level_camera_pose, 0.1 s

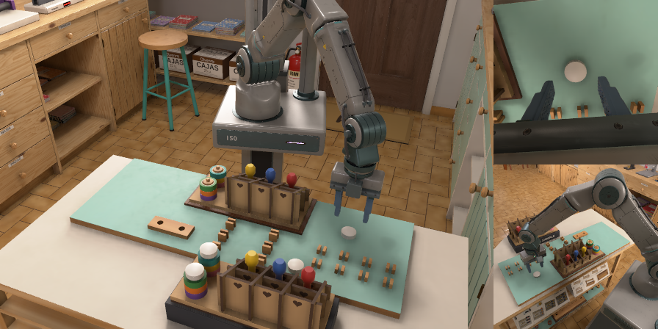R 248 707 864, 0 100 0, 93 0 -37, 56. Base. Camera 1592, 0 55 83, 100 0 0
R562677466500600500593500463056 B500500500

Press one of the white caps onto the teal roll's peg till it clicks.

R562681466500600499593500463056
